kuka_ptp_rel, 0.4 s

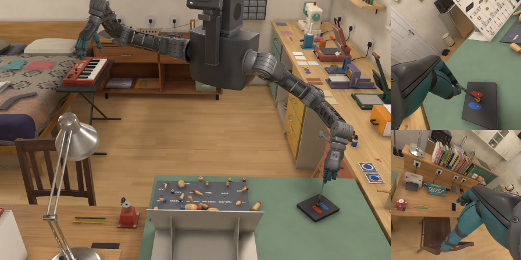R joints 107 79 -66 103 -93 95 -156, 477 -433 609, 0 0 -100, 100 0 0, 96, tips 15 -12 123, 21 106 124, 4 106 125, -13 107 122. L joints -46 36 57 103 74 -61 -31, 269 665 176, 2 0 -100, -100 -10 -2, 0, tips 15 -42 124, 16 -57 126, 6 -44 70, -10 -40 62. Torso joints 757. Base. Camera 1622 820 1186, -73 -44 -52, -52 86 0

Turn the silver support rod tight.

R: PTP_REL {A1 -0.02, A2 0.07, A3 -0.01, A4 0.08, A5 0.04, A6 0.01, A7 0.03}
L: PTP_REL {A1 6.01, A2 14.51, A3 -6.56, A4 -20.37, A5 20.73, A6 -22.35, A7 -48.61}
L: SET_thumb({thumb_x -0.6, thumb_y 0.0, thumb_z -0.4})
L: SET_index({index_x -0.2, index_y 1.1, index_z -1.0})
L: SET_middle({middle_x 0.0, middle_y -0.1, middle_z -1.2})
